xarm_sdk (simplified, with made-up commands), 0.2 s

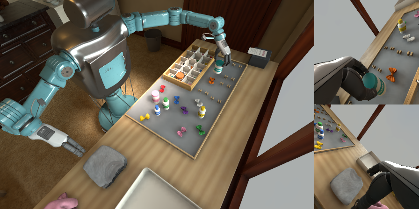R 417 -458 212, 0 0 -100, 99 17 0, 96, tips 15 -12 123, 21 106 124, 4 106 125. L 685 418 122, 0 0 -100, -94 33 0, 44, tips 15 -17 124, 21 -76 125, 4 -76 125. Base. Camera 850 -415 763, -39 45 -81, 81 58 -7
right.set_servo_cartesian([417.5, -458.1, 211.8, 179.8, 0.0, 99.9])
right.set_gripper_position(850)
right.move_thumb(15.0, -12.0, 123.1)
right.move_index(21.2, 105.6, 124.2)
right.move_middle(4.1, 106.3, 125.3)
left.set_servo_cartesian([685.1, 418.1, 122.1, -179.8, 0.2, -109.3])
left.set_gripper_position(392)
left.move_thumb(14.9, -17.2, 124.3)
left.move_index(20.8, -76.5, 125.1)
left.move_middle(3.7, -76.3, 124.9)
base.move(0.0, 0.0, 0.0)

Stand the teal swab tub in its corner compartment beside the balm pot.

right.set_servo_cartesian([417.3, -458.1, 211.8, 179.8, 0.0, 99.9])
left.set_servo_cartesian([641.6, 387.9, 136.8, -180.1, 0.1, -118.7])
left.set_gripper_position(259)
left.move_thumb(16.1, -30.2, 122.4)
left.move_index(20.7, -67.6, 124.0)
left.move_middle(4.3, -72.5, 124.0)
base.move(0.1, 0.3, 0.0)
